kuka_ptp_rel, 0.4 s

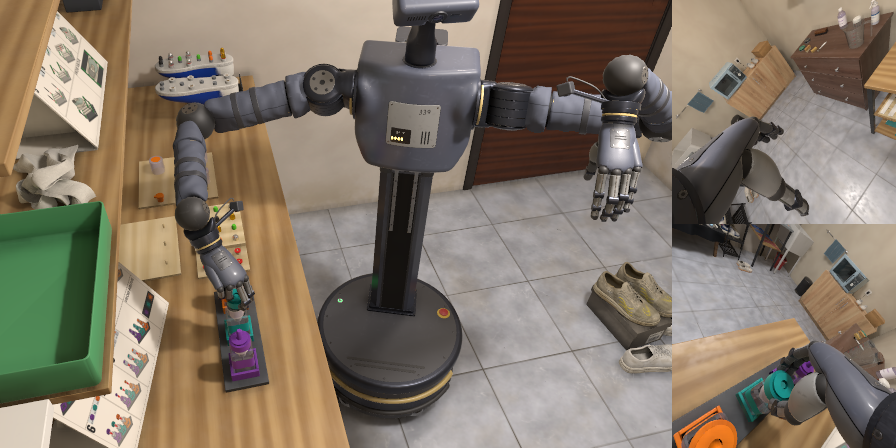R joints 51 73 -59 95 102 -55 -41, 514 -357 148, 0 0 -100, 61 79 0, 39, tips 15 18 124, 24 72 125, 6 73 125, -10 42 56, -22 42 51. L joints 113 79 -68 118 91 -98 39, 421 354 471, 0 0 -100, -100 0 0, 96, tips 15 12 123, 21 -106 124, 4 -106 125, -13 -107 122, -28 -104 102. Torso joints 740. Base. Camera 1352 -10 1184, -73 -10 -68, -15 99 1

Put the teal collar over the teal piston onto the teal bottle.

R: PTP_REL {A1 1.27, A2 0.06, A3 -2.02, A4 -0.32, A5 0.56, A6 0.75, A7 -0.45}
R: GRIP(24.6)
L: PTP_REL {A1 -0.02, A2 -0.11, A3 -0.04, A4 -0.10, A5 -0.05, A6 0.00, A7 0.00}
